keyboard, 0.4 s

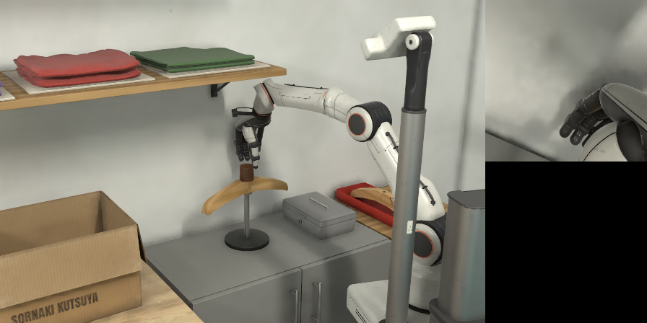R 15 696 2077, 2 100 -1, -38 2 93, 71, tips 16 15 177, 30 108 178, 5 108 178, -18 109 173, -39 112 155. Base. Camera 983, 0 32 95, 100 1 0

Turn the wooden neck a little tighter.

> a5 s26 q28 j1 x9 thumb 3 9 0
